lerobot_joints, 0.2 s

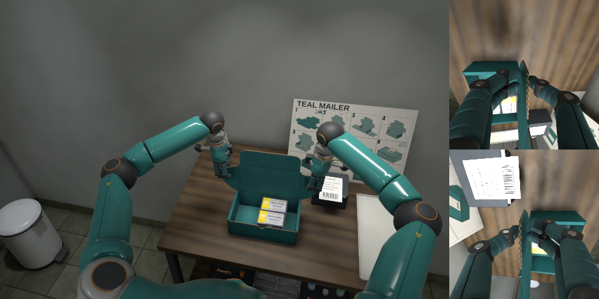R joints 98 48 -62 75 85 -89 -134, 616 -141 967, 15 9 -99, -99 -1 -15, 8, tips 0 -12 145, 12 15 146, -12 11 146. L joints 97 50 -61 77 84 -89 -132, 611 149 969, 15 -9 -98, 99 1 15, 8, tips 0 12 146, 12 -12 147, -12 -14 146. Torso joints 444. Base. Camera -189 -107 1791, 72 23 -65, 26 -96 -6
{"right_j1.pos": 98.0, "right_j2.pos": 48.4, "right_j3.pos": -62.3, "right_j4.pos": 75.0, "right_j5.pos": 84.9, "right_j6.pos": -88.7, "right_j7.pos": -133.8, "right_grip.pos": 6, "right_thumb_x.pos": 0.0, "right_thumb_y.pos": -12.3, "right_thumb_z.pos": 145.4, "right_index_x.pos": 11.5, "right_index_y.pos": 15.2, "right_index_z.pos": 146.2, "right_middle_x.pos": -11.5, "right_middle_y.pos": 10.8, "right_middle_z.pos": 146.3, "left_j1.pos": 96.6, "left_j2.pos": 49.8, "left_j3.pos": -60.6, "left_j4.pos": 77.0, "left_j5.pos": 84.4, "left_j6.pos": -89.5, "left_j7.pos": -132.1, "left_grip.pos": 6, "left_thumb_x.pos": 0.0, "left_thumb_y.pos": 12.2, "left_thumb_z.pos": 145.6, "left_index_x.pos": 11.5, "left_index_y.pos": -11.5, "left_index_z.pos": 146.9, "left_middle_x.pos": -11.5, "left_middle_y.pos": -13.7, "left_middle_z.pos": 146.4, "t1.pos": 444.0, "forward.pos": 0.0, "left.pos": 0.0, "turn_left.pos": 0.0}

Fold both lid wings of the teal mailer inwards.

{"right_j1.pos": 97.6, "right_j2.pos": 48.9, "right_j3.pos": -61.9, "right_j4.pos": 76.7, "right_j5.pos": 84.6, "right_j6.pos": -88.7, "right_j7.pos": -127.1, "right_grip.pos": 0, "right_thumb_x.pos": 0.0, "right_thumb_y.pos": -7.3, "right_thumb_z.pos": 145.3, "right_index_x.pos": 11.5, "right_index_y.pos": 11.2, "right_index_z.pos": 146.2, "right_middle_x.pos": -11.5, "right_middle_y.pos": 6.2, "right_middle_z.pos": 146.4, "left_j1.pos": 96.1, "left_j2.pos": 50.5, "left_j3.pos": -60.1, "left_j4.pos": 79.0, "left_j5.pos": 84.0, "left_j6.pos": -89.4, "left_j7.pos": -125.2, "left_grip.pos": 0, "left_thumb_x.pos": 0.0, "left_thumb_y.pos": 7.2, "left_thumb_z.pos": 145.6, "left_index_x.pos": 11.5, "left_index_y.pos": -5.5, "left_index_z.pos": 146.9, "left_middle_x.pos": -11.5, "left_middle_y.pos": -8.6, "left_middle_z.pos": 146.4, "t1.pos": 444.0, "forward.pos": 0.0, "left.pos": 0.2, "turn_left.pos": 0.0}
